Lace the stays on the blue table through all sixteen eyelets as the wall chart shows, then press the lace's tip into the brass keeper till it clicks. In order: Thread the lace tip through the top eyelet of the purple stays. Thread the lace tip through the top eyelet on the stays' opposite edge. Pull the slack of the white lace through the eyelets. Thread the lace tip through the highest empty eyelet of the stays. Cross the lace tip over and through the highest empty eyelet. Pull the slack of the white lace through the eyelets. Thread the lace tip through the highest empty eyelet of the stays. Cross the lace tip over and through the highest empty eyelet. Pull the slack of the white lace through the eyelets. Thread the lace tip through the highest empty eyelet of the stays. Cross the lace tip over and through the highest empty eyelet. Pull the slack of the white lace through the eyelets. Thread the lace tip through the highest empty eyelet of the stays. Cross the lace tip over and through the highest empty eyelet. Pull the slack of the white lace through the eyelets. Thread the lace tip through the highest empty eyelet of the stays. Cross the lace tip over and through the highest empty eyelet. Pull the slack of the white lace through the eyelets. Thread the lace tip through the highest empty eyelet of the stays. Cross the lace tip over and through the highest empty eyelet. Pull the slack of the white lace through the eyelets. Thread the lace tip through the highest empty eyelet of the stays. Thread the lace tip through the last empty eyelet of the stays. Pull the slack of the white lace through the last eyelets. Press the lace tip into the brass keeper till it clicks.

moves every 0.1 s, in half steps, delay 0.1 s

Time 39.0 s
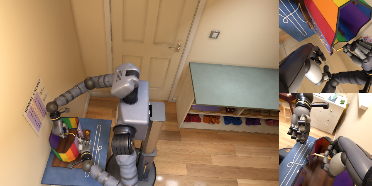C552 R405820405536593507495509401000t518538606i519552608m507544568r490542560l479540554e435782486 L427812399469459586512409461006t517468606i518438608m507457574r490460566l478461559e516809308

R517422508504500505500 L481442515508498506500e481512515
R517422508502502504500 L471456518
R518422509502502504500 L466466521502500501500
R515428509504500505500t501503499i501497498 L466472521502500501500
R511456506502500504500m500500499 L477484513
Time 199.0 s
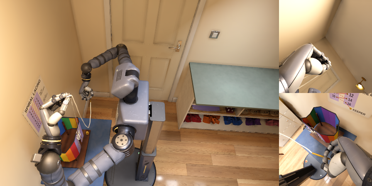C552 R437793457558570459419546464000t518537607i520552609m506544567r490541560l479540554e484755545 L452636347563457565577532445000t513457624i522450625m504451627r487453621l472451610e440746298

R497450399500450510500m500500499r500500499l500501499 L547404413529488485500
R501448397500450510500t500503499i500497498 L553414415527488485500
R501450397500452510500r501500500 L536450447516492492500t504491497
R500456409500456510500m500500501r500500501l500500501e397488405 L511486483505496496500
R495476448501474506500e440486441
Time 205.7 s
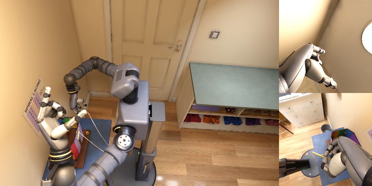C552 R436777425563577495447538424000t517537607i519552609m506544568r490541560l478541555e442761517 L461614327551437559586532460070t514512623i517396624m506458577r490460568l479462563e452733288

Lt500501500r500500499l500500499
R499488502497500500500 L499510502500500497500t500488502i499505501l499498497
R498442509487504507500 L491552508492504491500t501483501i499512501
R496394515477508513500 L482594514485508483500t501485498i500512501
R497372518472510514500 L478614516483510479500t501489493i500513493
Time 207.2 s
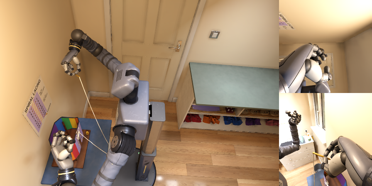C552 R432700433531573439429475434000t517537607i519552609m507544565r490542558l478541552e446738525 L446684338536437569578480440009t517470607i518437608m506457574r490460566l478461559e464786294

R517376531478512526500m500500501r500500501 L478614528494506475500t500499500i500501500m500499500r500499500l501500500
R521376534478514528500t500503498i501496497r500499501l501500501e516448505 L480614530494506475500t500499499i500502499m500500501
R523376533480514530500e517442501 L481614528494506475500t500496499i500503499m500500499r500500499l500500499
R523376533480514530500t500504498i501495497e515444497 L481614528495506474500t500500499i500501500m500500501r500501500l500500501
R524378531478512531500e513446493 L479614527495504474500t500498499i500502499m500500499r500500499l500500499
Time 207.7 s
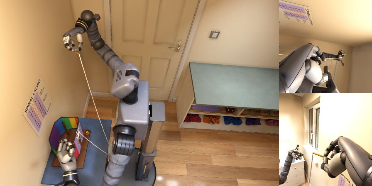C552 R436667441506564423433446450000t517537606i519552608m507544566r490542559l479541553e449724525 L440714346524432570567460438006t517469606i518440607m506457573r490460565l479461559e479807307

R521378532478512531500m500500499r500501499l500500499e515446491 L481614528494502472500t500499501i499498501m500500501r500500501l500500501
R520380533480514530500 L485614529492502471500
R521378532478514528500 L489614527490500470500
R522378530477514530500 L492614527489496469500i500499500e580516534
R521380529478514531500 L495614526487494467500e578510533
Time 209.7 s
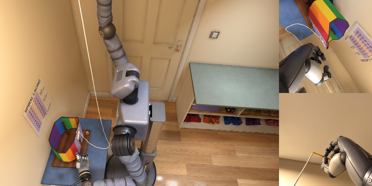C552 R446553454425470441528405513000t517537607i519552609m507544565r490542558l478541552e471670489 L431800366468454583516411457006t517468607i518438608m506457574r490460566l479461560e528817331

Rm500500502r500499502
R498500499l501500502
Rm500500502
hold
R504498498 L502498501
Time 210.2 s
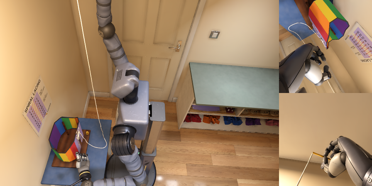C552 R445553455425469442528405513000t517537607i519552608m507544567r490542560l479541554e470670489 L431800366468454583516411457006t517468607i518438608m506457574r490460566l479461560e528817331

R504498501 L502498504
R502500501
L502500501
hold
hold
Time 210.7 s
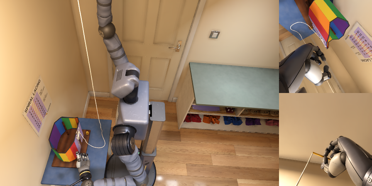C552 R445553455425469442528405514000t517537607i519552608m507544568r490542560l479541554e471670489 L431799367468454583516411457006t517468607i518438608m506457574r490460566l479461560e528816331

hold
hold
R502500501
hold
hold
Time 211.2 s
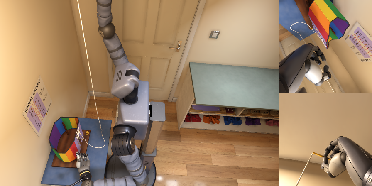C552 R445553455425469442528405514000t517537607i519552608m507544568r490542560l479541554e471670489 L431799367468454583516411457006t517468607i518438608m506457574r490460566l479461560e528816332

hold
hold
hold
hold
hold
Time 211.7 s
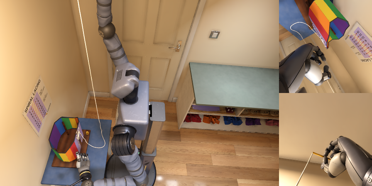C552 R445553455425469442528405513000t517537607i519552608m507544568r490542560l479541554e471670489 L431799367468454583516411457006t517468607i518438608m506457574r490460566l479461560e528816332

hold
R497504498502498497500
R486532482511486489500
R473560464522472479500
R462576458527466475500e466524514
R460578457528466474500e468522508
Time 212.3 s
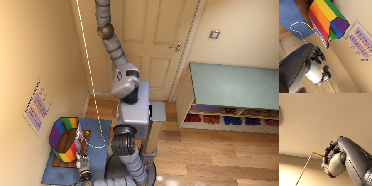C552 R443560450429480432519402508000t517537607i519552608m507544568r490542560l479541554e467672491 L431799367468454583516411457006t517468607i518438608m506457574r490460566l479461560e528816332

R462578455529466472500e467520500
R466578453529464472500t501504498i501496498e468518493
R468580453528466474500m500500499r500500499l500500499
R469582455527468478500i501495497m500500498
R474590462527472485500i500495497r500501498l500500499
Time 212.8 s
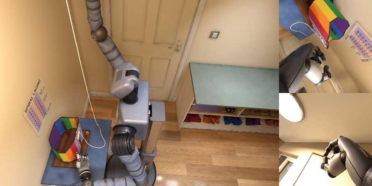C552 R434582438453515413496401486000t518537607i520552608m507544567r490541560l479541554e458678491 L431800367468454583516411457006t517468607i518438608m506457574r490460566l479461560e528817331

R480602470523476493500m500500498l500500499
R490612480520482503500
R498618486518484509500
R503622490519484512500e450588535
R505624486517484513500
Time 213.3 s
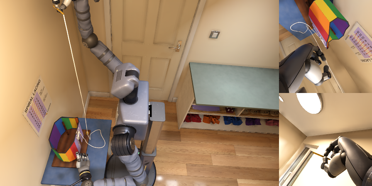C552 R430611430471534410497406465000t517537607i519552608m507544565r490542558l478541553e443695495 L431800367468454583516411457006t517468607i518438608m506457574r490460566l479461560e528817331

R507624485517486513500
R504622485517486513500
R502622484519484515500
R502624484519484515500
R504624485517486513500
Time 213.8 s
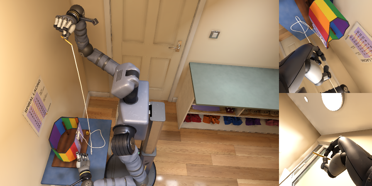C552 R432644426478545413514414452000t518537607i519552608m507544565r490542558l478541553e433720501 L431799367468454583516411457006t517468607i518438608m506457574r490460566l479461560e528816331

R504624485517486513500e491584511
R504622485519488512500
R504622485520490510500
R502622484518494509500
R499622484519498508500
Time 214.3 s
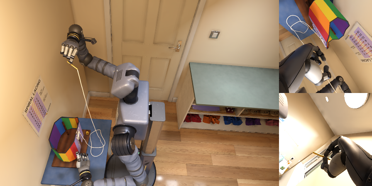C552 R433678423481556419530425441000t518537607i519552608m507544565r490542558l478541553e431742503 L431799367468454583516411457006t517468607i518438608m506457574r490460566l479461560e528817331

R498622483519500508500
R499624484518502506500
R501624483519502505500
R501622483521502506500
R498622483519502508500
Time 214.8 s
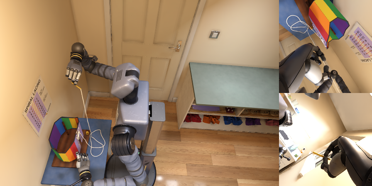C552 R432712419477567429534437430000t518537607i519552608m507544565r490542558l478541553e436763507 L431799367468454583516411457006t517468607i518438608m506457574r490460566l479461560e528817331

R496622482519504505500
R493620482520504500500
R491614483524506496500
R481608482528508486500
R471600482532510479500 L499500504
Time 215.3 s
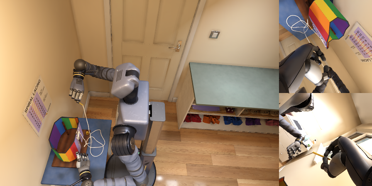C552 R431744414473578444532452418000t518537607i519552608m507544565r490542558l478541553e444777510 L431799367468454583516411457006t517468607i518438608m506457574r490460566l479461560e528817331

R463596482535514471500 L493502522
R462594481536516470500 L488504544e495504504
R461594482536516470500 L486504557e494500495
R461594482536514467500 L485504559e490502503
R461596482536514467500 L486504557502500501500
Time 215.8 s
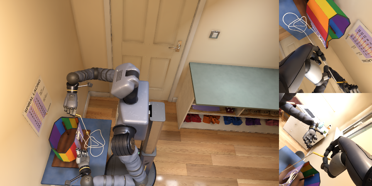C552 R422771411491596474512475404000t518537607i519552608m507544565r490542558l478541553e442778506 L429800375469454583516411457006t517468607i518438608m506457574r490460566l479461560e528817332

R459596481536516470500 L486504557e485506506
R458596483536516470500 L486504557e485504491
R462590483533514470500 L486504557
R477558487522508482500 L486504557e478508508
L486504557e475504496
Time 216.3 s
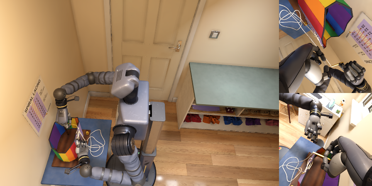C552 R413797407520598505496506400000t518537607i519552608m507544565r490542558l478541553e436778494 L425801390469453583517412456006t517468607i518438608m506457574r490460566l479461560e524819334

L487504559e474506500
Rt501503498i501497498 L490504555e478510516
Rm500500501r500500501l500500501 L494502534500502500500e485508516
Rm500500502r500499502 L497500510
R498500499t500503499l501500502
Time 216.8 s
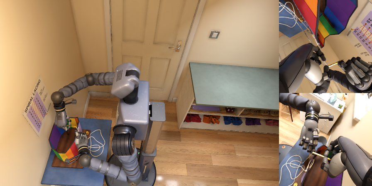C552 R412799407522597508495510401000t518537606i519552608m507544565r490542558l478541553e435778492 L422802404469453583517412456006t517468607i518438608m506457574r490460566l479461560e518821336

Rm500500502 L501500498
hold
R502500501
R500500503
R498502506 L500500503
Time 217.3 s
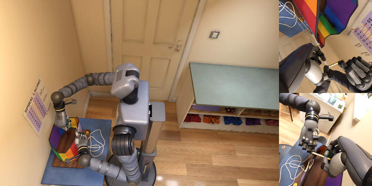C552 R412800407522597508495510401000t518537607i520552608m507544568r490541560l479541555e435778492 L422802404470453583516412456006t517468607i518438608m506457574r490460566l479461560e518821336

hold
hold
L500500500
hold
hold
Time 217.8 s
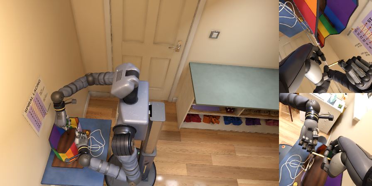C552 R411800408522597508495510401000t518537607i520552608m507544568r490541560l479541555e435778492 L422802404470453583516412456006t517468607i518438608m506457574r490460566l479461560e518821336

hold
Le496494476
Le488488447
Le483484434
Le480482434
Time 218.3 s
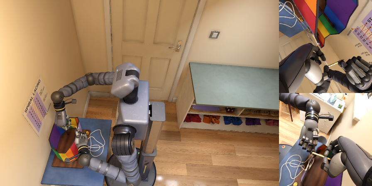C552 R411800408522597508495510401000t518537607i520552608m507544568r490541560l479541555e435778492 L422802405470453583517412456006t517468607i518438608m506457574r490460566l479461560e517820331

Le482482445
hold
hold
hold
L499496512498496496500
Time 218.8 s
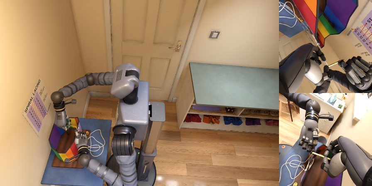C552 R411800407522597508495510401000t518537607i520552608m507544568r490541560l479541555e435778492 L422802404470453583516412456006t517468607i518438608m506457574r490460566l479461560e513817321

L495492519498494493500
L493488522499494494500
L492488519
L492490517500498497500
L493492515
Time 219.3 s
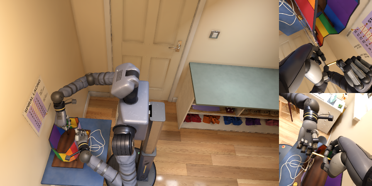C552 R411800408522597508495510401000t518537607i520552608m507544568r490541560l479541555e435778492 L421800408465455582515411457006t517468607i518438608m506457574r490460566l479461560e512818324

hold
L500498503
hold
Lt500495500i500505500
hold
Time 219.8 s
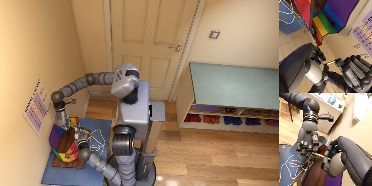C552 R411800408522597508495510401000t518537607i520552608m507544568r490541560l479541555e435778492 L420799410464455582514411457006t517468607i518438608m506457574r490460566l479461560e510819326

Li501505500
Li501506500
hold
Lt500499499i500505499
Lt500502499i500501499
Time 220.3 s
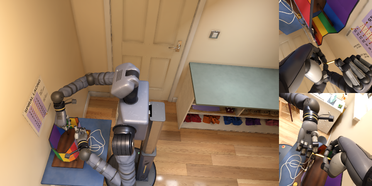C552 R411800408522597508495510401000t517537607i520552608m507544568r490541560l479541555e435778492 L420799410464455582514411457000t517464607i519446609m506457574r490460566l479461560e510819326

Lt501499498i501503498m500500499r500500499l500500499
Lt501498499i501504498m500500497r500500497l500500497
hold
Lt500498499m500500497r500500497l501500497
Lt500497499m500500497r500500497
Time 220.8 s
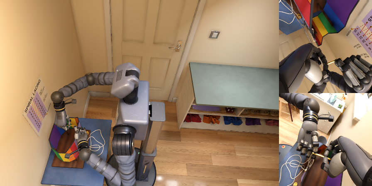C552 R411800408522597508495510401000t517537607i520552608m507544568r490541560l479541555e435778492 L420799410464455582514411457000t518464606i520448607m506457572r490460564l478461557e510819326

Li500503499m500500497r500500497l500499498
Lm500500497l500499498
Lt500497499r500499498
Lt500496499m500499498l500500499
L498498499
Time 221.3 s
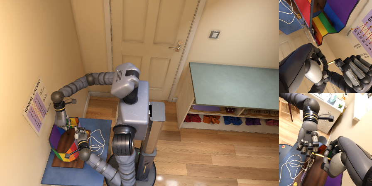C552 R411800408522597508495510401000t517537607i520552608m507544568r490541560l479541555e435778492 L420799410464455582514411457000t518464606i519449608m506456567r490460560l479460554e510819326

Li501504498r499499499
hold
L500500500
R502500501 Lt500497499i500503498
Lm500501501r500500501
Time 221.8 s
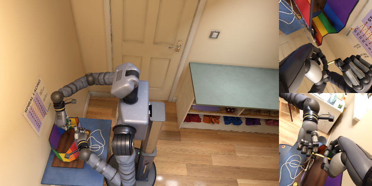C552 R411800408522597508495510401000t517537606i520552608m507544568r490541560l479541555e435778492 L420799410464455582514411457000t517463606i519448608m506455566r490458559l478460554e510819326

Rt501502499i500499499 Ll501500501
Rt499500500i500499500 Lm500500501
Rt500498500i500501500
Rt500497500i500503500
Rt501495500i500505500
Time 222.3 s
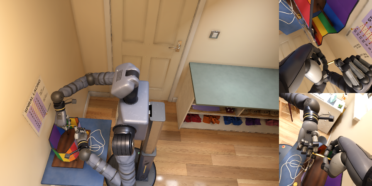C552 R411800408522597508495510401000t517537606i519552608m507544568r490541560l479541555e435778492 L420799410464455582514411457000t517463606i519448608m507456567r490459560l479460554e510819326

Rt500494500i499509500m500500502r500500502l500499501
Rt500497500m500500504r500499503l500500502
Rm500500505r500499504l500500502
Rt500501500i499501500r500499503l500500502
Rm500500502
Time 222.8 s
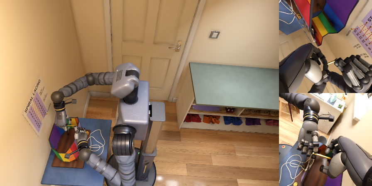C552 R411800408522597508495510401007t517531606i519562608m507544571r490540563l479540556e435778492 L420799410464455582514411457000t517463607i519448608m507456567r490459560l479460554e510819326

R500496500r500500502l500500502
R501490498m500500501l500500501 L503500500
R501484498l500499501 L512504497496502499500
R501482498l500499501 L525508491490504500500
R501484498 L539514485484506498500
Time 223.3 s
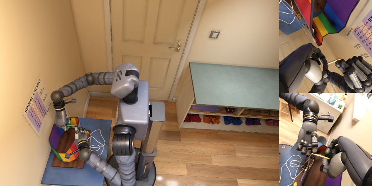C552 R411798408522597508495510401006t517532606i518562608m507544574r491540566l478540559e435778492 L421799410464456583514410458000t517463607i519448608m507456567r490459560l479460554e511819325

R503486500499500502500 L553524483478506496500
R503492502498500506500 L553542483478506496500
R504502505495500509500 L543566487482506497500
R505510506496498512500 L528588494488504499500
R505518506495498514500 L514606498
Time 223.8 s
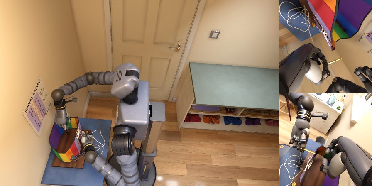C552 R412796408518598507495508400006t517532606i518562608m507544574r491540566l478539559e435777493 L432810406468472590509404473000t517463607i519448608m507456567r490459560l479460554e519814317

R506524505496498515500 L506612499
R506528502498498516500 L503612500
R504532501498498516500 L500602497
R506534499498498516500 L498584499
R506538499499500517500 L496564499
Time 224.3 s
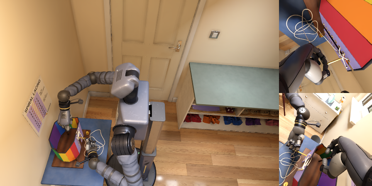C552 R413802409504600504496504400006t517532606i518562608m507544574r491540566l478539559e439781498 L434838406469473591509404475000t517463607i519448608m507456567r490459560l479460554e522814318

R506538499499500517500 L494548501
R504530498500500513500 L494532501
hold
R500502500
L500500500
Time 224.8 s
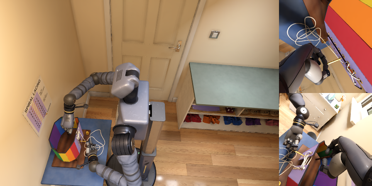C552 R413810408492600504496503400006t517532606i518562608m507544574r491540566l478539559e443785500 L433849406469474591509404475000t517463607i519448608m507456567r490459560l479460554e521816322

hold
L500500500
hold
hold
hold
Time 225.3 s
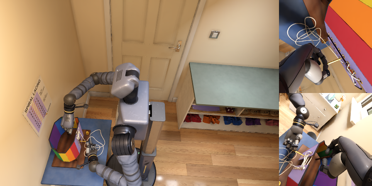C552 R413810408492600504496503400006t517532606i518562608m507544574r491540566l478539559e443785500 L433849406468474591509403475000t517463607i519448608m507456567r490459560l479460554e521816322

R488534493502500484500 L498500496498502499500
R476566489502502468500 L498502493500502497500
R470584487502502461500 L496502492
R467582487503502460500 L495502496
R471582488502502461500 L496500499
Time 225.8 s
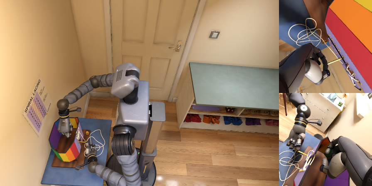C552 R409823406515599505496506400006t517532606i518562608m507544574r491540566l478539559e442788495 L433850405469474592508403476000t517463607i519448608m507456567r490459560l479460554e520815321

R476578489503502464500 L494500501
R486570489502502474500 L489498501
R495560491502502484500 L484498501
R508548493502500491500 L480498500
R518536496502500497500 L479498501
